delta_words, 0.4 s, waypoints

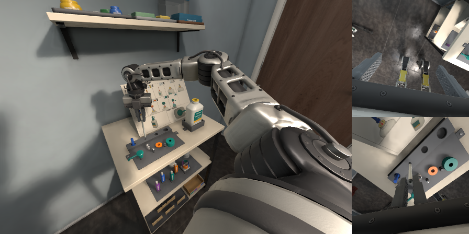R -163 318 461, 0 100 0, 100 0 9, 12. L -421 136 92, 0 100 0, 65 0 76, 110. Base. Head -49 34. Camera 469, 0 55 83, 100 0 0

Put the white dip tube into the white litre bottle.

R right 105 up 94 away 56 close 2 L right 0 B500500500 E500500
